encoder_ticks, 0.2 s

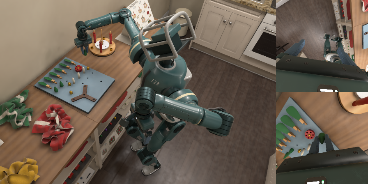R joints 33 101 -39 97 -81 84 81, 334 -556 153, 0 0 -100, -99 -16 0, 20. L joints -5 133 38 98 -41 106 -147, 333 303 449, 0 0 -100, 0 -100 0, 110. Torso joints 426. Base. Camera 581 668 1232, -32 -54 -78, -90 43 8
2421,3202,1609,3153,1123,3003,2967,20,1987,3566,2479,3163,1584,3251,372,110,426,0,0,2048

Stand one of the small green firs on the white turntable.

2447,3317,1516,3164,1206,2942,2856,0,1987,3566,2479,3164,1584,3251,372,110,426,0,0,2048
